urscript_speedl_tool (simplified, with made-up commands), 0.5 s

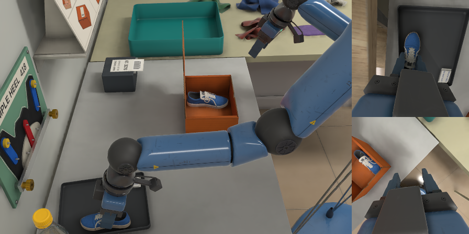R 254 680 1131, -34 91 25, 58 0 81, 60. L -191 792 553, -31 95 0, 0 0 100, 31. Base. Camera 826, -2 65 76, 100 3 0

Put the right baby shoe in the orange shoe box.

right: speedl(in_tool([0.000, 0.000, 0.000, 0.00, 0.00, 0.00]), a=5)
right: rq_move(91)
left: speedl(in_tool([0.027, 0.000, -0.091, 0.00, 0.00, 0.00]), a=5)
left: rq_move(179)
set_base([0.000, 0.000, 0.000])
